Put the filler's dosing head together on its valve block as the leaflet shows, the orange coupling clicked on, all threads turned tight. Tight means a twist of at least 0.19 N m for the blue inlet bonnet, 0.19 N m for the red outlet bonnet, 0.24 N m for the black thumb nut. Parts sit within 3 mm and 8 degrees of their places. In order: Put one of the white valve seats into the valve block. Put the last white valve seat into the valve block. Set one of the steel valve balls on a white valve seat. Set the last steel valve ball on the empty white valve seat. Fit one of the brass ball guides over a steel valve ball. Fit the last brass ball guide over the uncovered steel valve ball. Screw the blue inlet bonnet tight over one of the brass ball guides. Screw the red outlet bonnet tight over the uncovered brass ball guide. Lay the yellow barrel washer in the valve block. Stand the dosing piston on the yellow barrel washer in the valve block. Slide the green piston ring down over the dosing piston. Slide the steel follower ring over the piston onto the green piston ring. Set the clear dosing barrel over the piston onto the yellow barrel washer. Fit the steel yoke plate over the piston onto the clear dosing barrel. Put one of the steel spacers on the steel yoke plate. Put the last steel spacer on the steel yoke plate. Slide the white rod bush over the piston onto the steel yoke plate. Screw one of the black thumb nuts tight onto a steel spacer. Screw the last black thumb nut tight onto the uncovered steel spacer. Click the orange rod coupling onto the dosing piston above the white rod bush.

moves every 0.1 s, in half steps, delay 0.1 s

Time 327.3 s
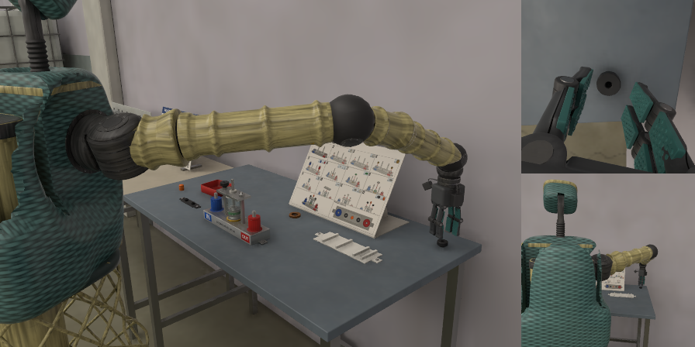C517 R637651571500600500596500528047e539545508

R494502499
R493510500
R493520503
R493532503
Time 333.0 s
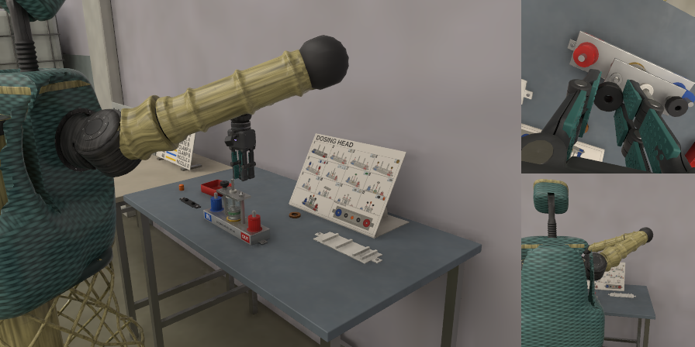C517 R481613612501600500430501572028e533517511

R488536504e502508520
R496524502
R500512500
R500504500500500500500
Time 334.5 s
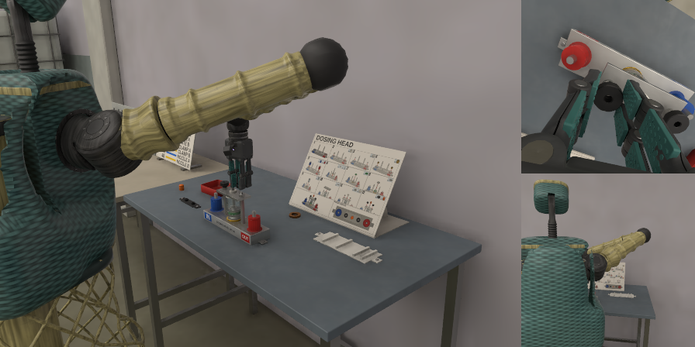C517 R480619613500600500429500570028e534518514

R501512503
R500518500
R500516500
R498510499
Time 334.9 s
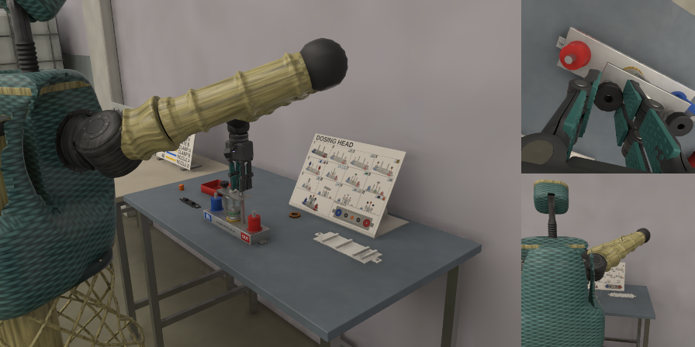C517 R481621613500600500429500570028e534519515

hold
hold
R500502500500542500500e500504504
R500502500500584500500
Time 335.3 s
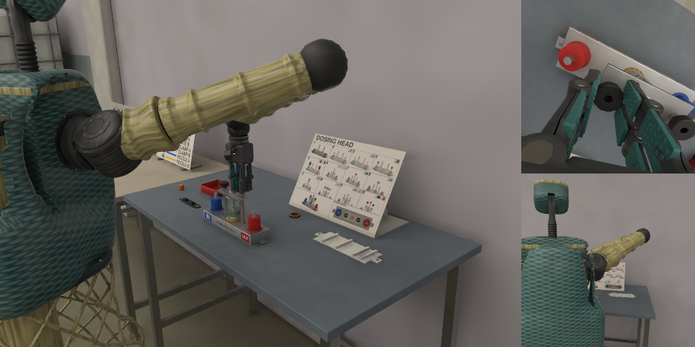C517 R481622613500600500431500573028e534519515

R499502502500600500500e498494503
R499502502498602499500
R499502502499602497500e498494508
R499502502499602497500
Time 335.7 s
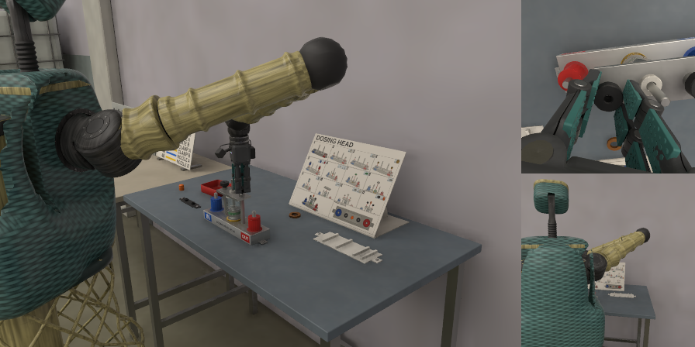C517 R481622613500600500498500600028e533518516

R499502502500602500500e497492505
R499502502500602500500
R499502502500604500500e497492505
R499502502500602500500e498496503
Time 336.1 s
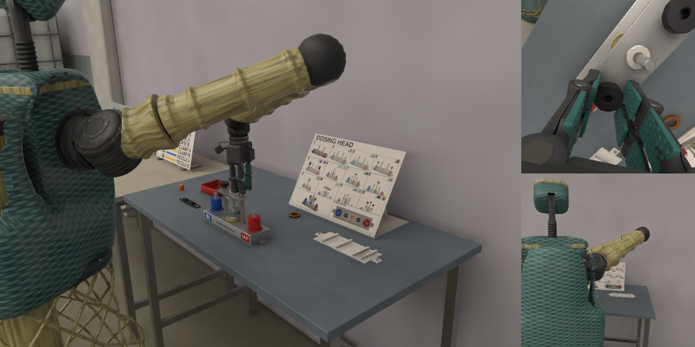C517 R481622613500600500567500574028e533516516

R499502502500602500500e497494505
R499502502498604499500e496490507
R501502503498602499500
R501502503501602498500e496490507
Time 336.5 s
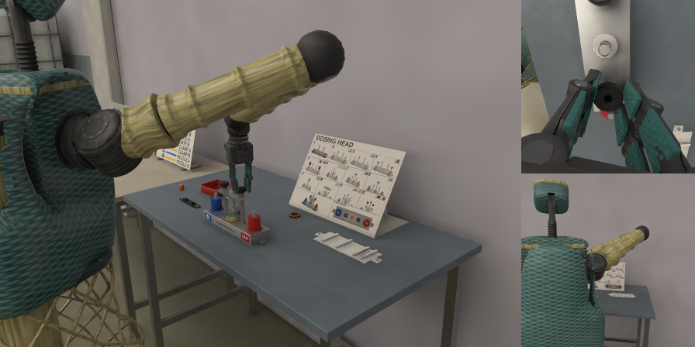C517 R480623613500600500600500508028e532513517

R501502503501602498500
R501502503500604500500e496490507
R501500503498602499500
R501500503499602497500e477448523
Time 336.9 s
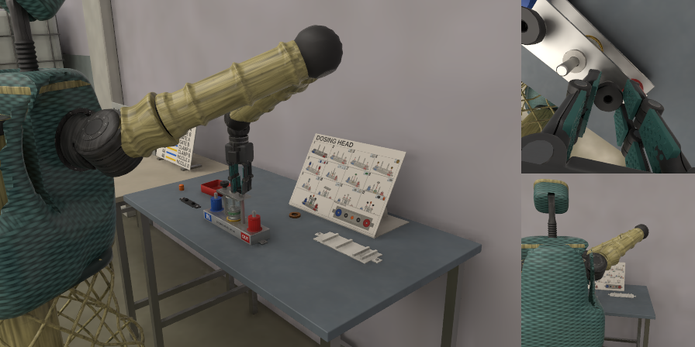C517 R480623613499600500578501437028e531511518

R501500503499606497500e458414538
R502500504499608497500
R503500502499608497500
R503500502499606497500e482468517
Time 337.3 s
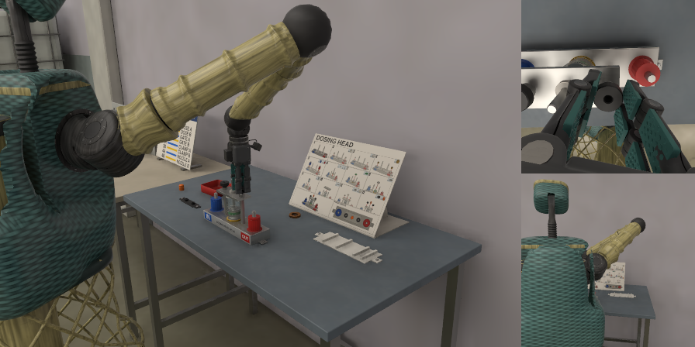C517 R480623613499600500511500401028e524497523

R503500502499606497500
R503500502498600499500e484472516
R503500502498566499500
R502500501498530499500
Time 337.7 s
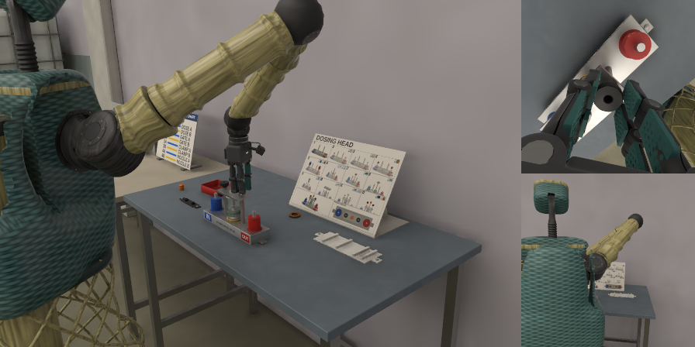C517 R480623613499600500447500415028e522493526

hold
hold
R502498501498500499510
hold
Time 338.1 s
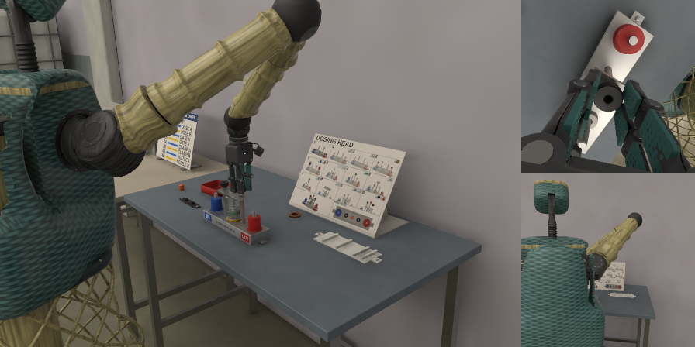C517 R480623613500600500436500423029e521492526

R502500501
hold
hold
R498500499500490500500
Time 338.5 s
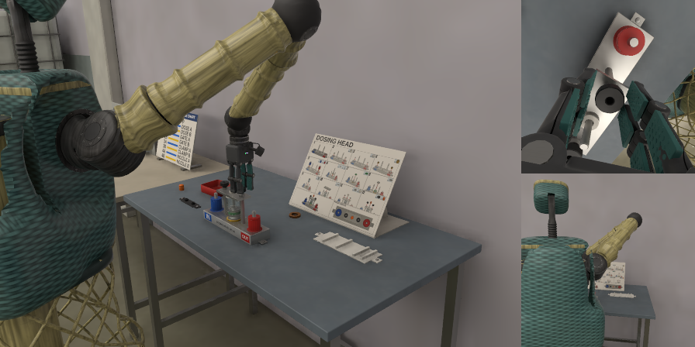C517 R481623613500600500436500423038e520492527

R498500499500474500500e509512493
R498500499500446500500
R499500502500418500500e516524489
R499500502500400500500
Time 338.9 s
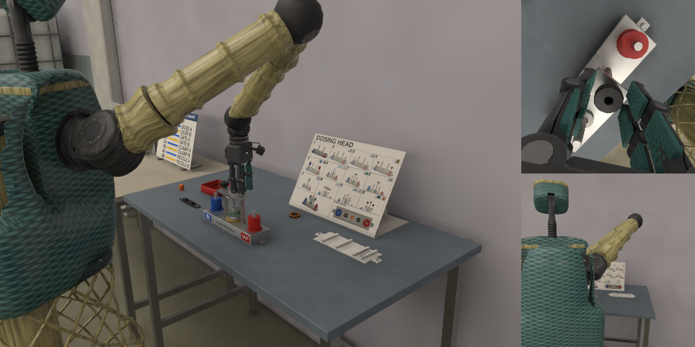C517 R481623613500600500461500408038e523495525

R500500500500394500500e515526486
R498500499499394502500
R498500499499394502500e513526489
R499500502502394501500
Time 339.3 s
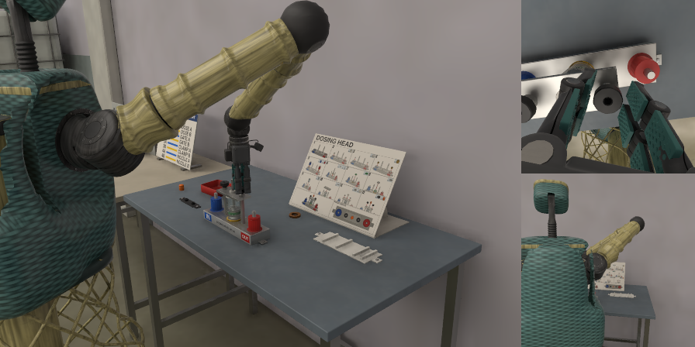C517 R481623613500600499538500407038e526500523

R499500502500396500500e512524491
R497500501500394500500
R497500501500394500500e510518492
R500500500500396500500
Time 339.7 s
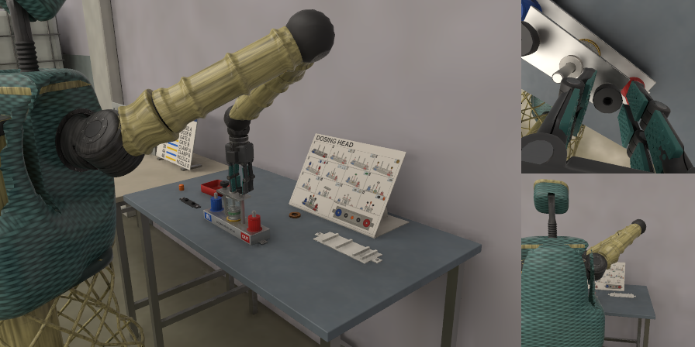C517 R481623613500600500588500453038e527503521

R500500500500396500500e508516491
R498500499499394502500e510520492
R498500499499394502500
R499498502500394500500e506514494
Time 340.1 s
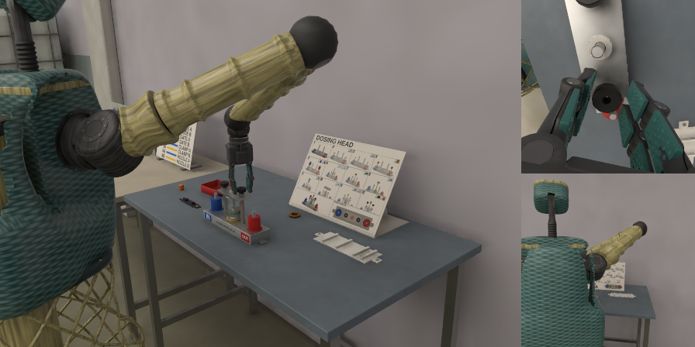C517 R481623613500600500593500538038e530508519

R497500501500394500500
R498500499500394500500e506516494
R500498500500396500500
R500500500500394500500e506514494
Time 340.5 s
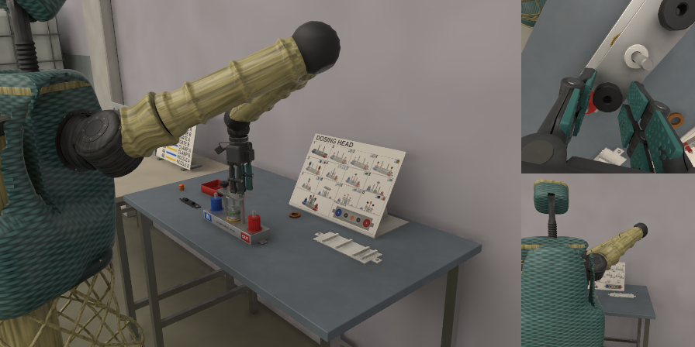C517 R481623613500600500538500592038e531511518

R499500502500394500500
R497500501499394502500e508516495
R497498501499394502500
R500500500500394500500
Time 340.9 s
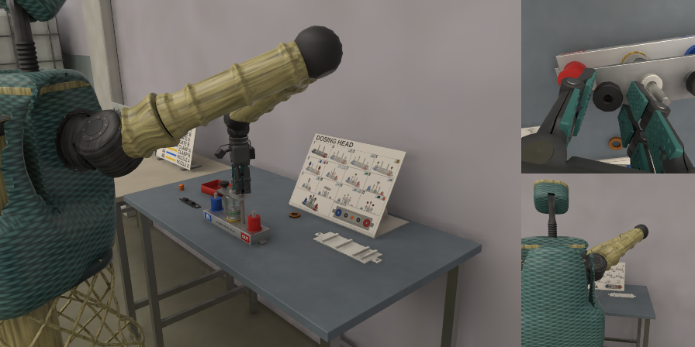C517 R481623614500600500471500596038e532513518

R500500500502396501500e504512493
R497500501499396502500
R498500499499396502500e505514496
R499500502500418500500
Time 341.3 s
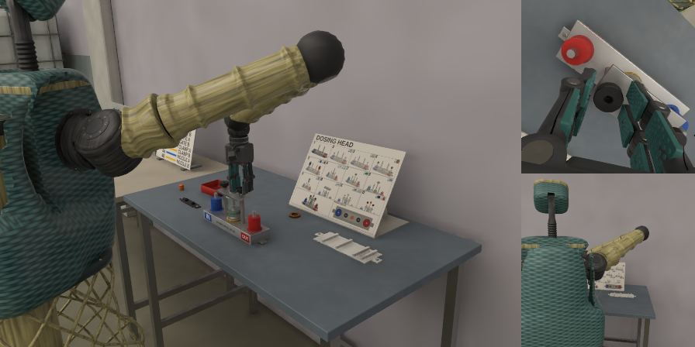C517 R481623613500600500408500538038e533515517

R500500500500456500500
R500498500500484500500
hold
hold
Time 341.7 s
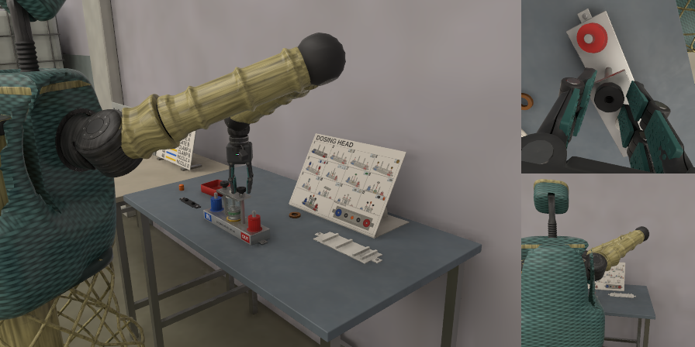C517 R481623613500600500400500509038e533516517

R498500499500500500485
hold
hold
hold
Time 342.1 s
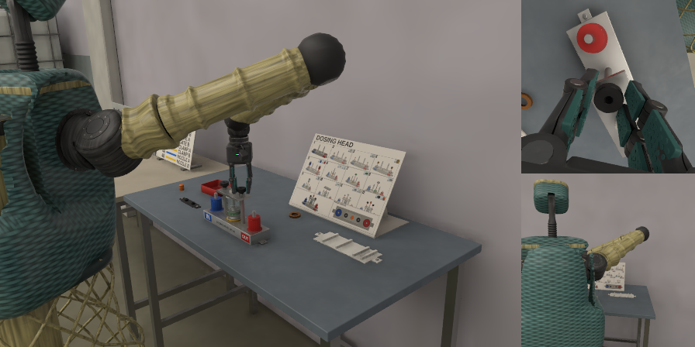C517 R480623613500600500400500509029e533516517

R499498502500510500500
R499498502500548500494e500498500
R499498502501584498500
R499498502501600498500e497492501
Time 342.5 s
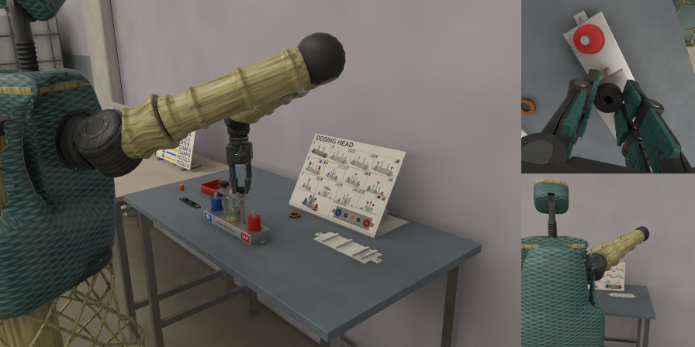C517 R480623613500600500403500523028e533516517

R500498500501604498500
R500498500501604498500e495488501
R499498502499604497500e497490505
R501498503499602497500
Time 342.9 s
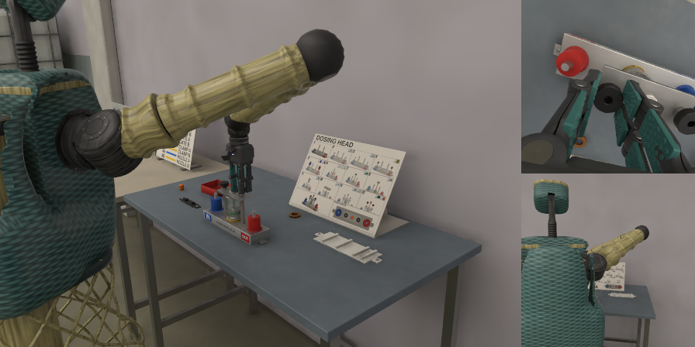C517 R480623613499600500446499584028e532514517

R501498503499604497500e495486509
R501498503499604497500
R502498501498604499500e493482508
R502498501498604499500e493482508
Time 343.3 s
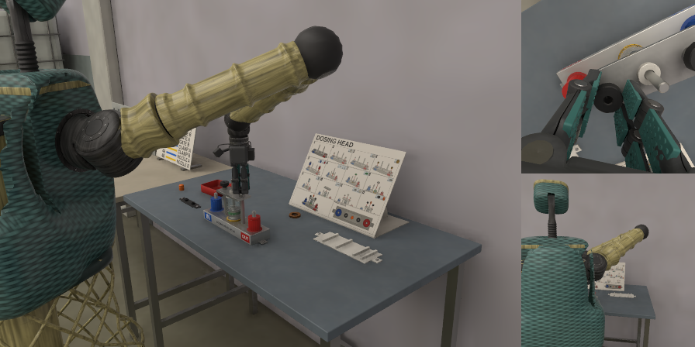C517 R480623613499600501529500596028e531511518

R502498501498604499500e493484508
R501498503498604499500e494486510
R501498503498604499500
R501498503498602499500e494484510
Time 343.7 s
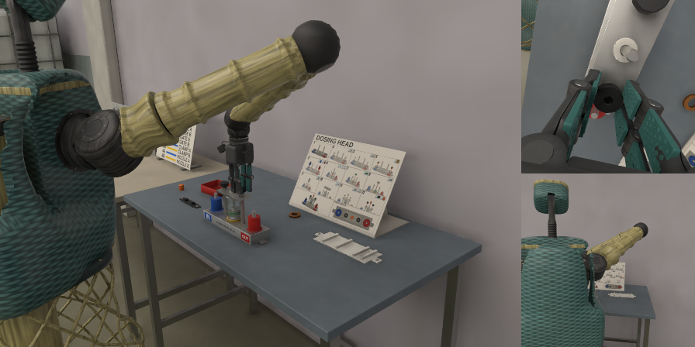C517 R480623613500600501588500548028e529508519

R501498503498602499500
R502498501498604499500e492484509
R502498501498604499500
R502496501498604499500e490482508
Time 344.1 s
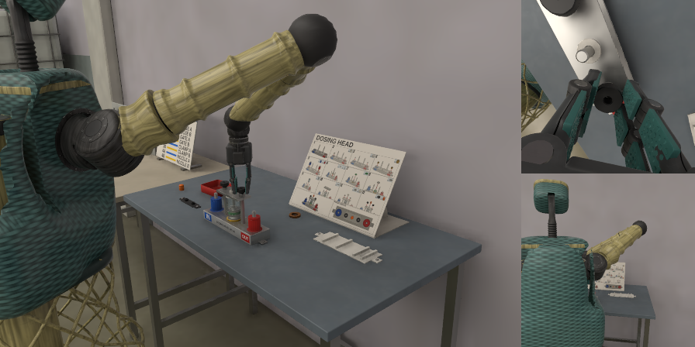C517 R480623613500600500596500474028e528504521

R502496501498604499500
R502496501498604499500e489480510
R501496503498604499500e491482511
R501496503498604499500
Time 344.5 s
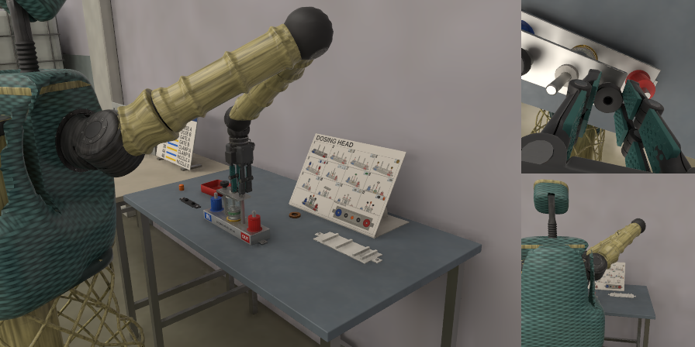C517 R480623613499600500551500414028e526501522

R502496501499604497500e486472512
R502496501499604497500
R502496501498602499500e485474514
R502496501499600497500e485474514
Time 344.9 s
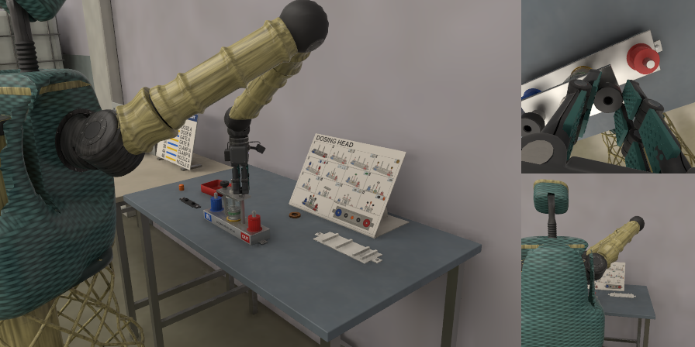C517 R480623613499600500476500403028e523495525

R502496501498570499500
R502496501498528499500
hold
hold
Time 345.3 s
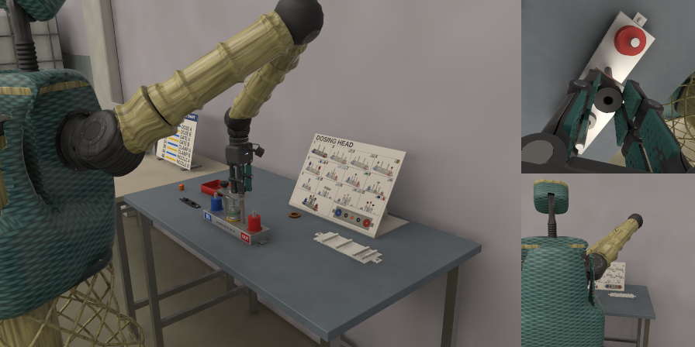C517 R480623613499600500439500420028e522493526

R502496501498504499500
R502496501498508499500
R502496501498506499500
hold
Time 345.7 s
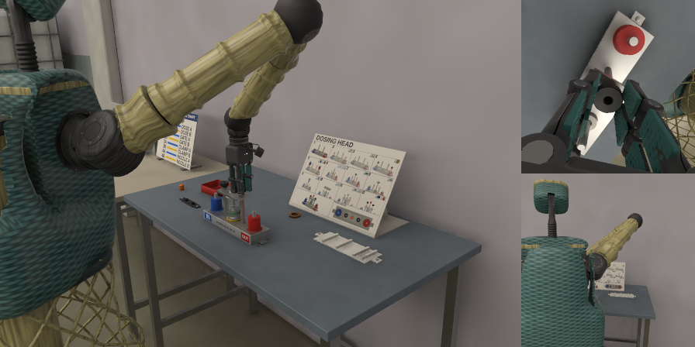C517 R480623613500600500436500423028e521493526

hold
R502496501498500499510
hold
hold
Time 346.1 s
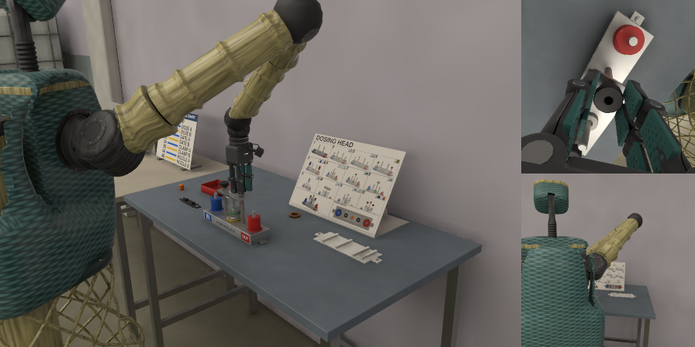C517 R481623613500600500436500423038e521493526

hold
R499500502500490500500
R499500502500474500500
R498502499500448500500e511516493
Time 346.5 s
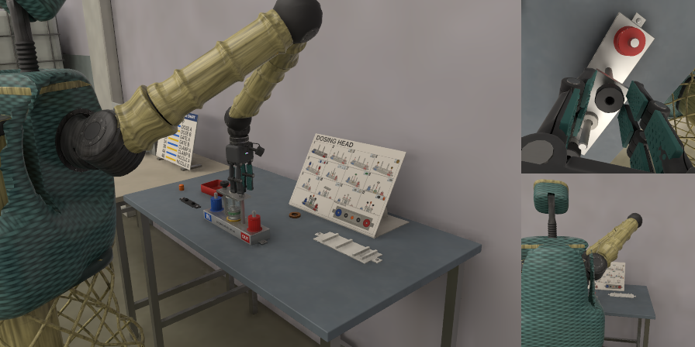C517 R481623614500600500440500420038e521492526

R498502499500420500500e517526487
R498500499500402500500
R500500500500396500500e513524487
R499500502499394502500
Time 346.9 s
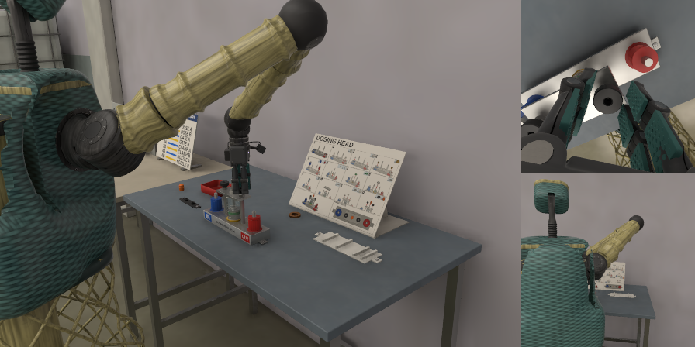C517 R481623613500600500506500400038e524498524

R497500501499394502500e513526489
R499498502500394500500
R498500499500394500500e513524489
R498500499500394500500
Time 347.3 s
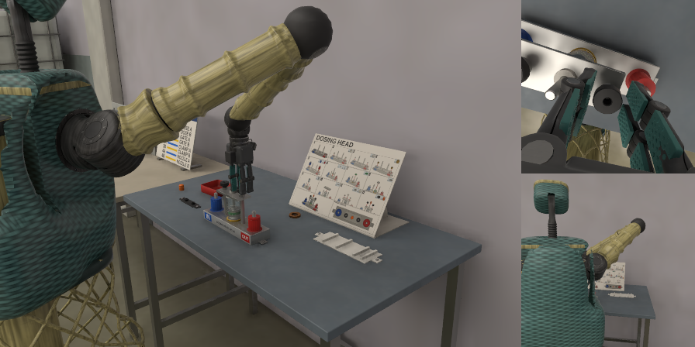C517 R481623613500600500575500434038e527503522

R498500499500394500500e510520492
R499498502500396500500
R499500502499396502500e509518493
R500500500499394502500
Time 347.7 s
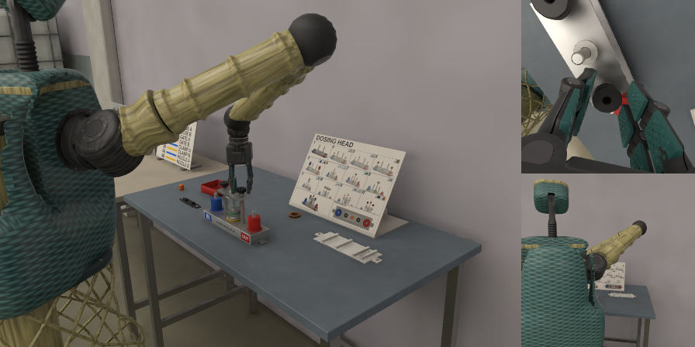C517 R481623614500600500600500507038e529506520

R498500499500394500500e507518492
R497498501500394500500
R498500499500396500500e506516494
R499500502500394500500
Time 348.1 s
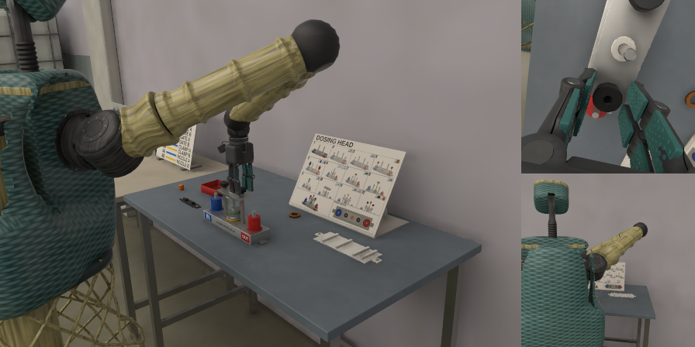C517 R481623613500600500572500569038e530509519

R500500500499394502500e508518495
R500498500499396502500
R500500500502396501500
R497500501502394501500e504512493
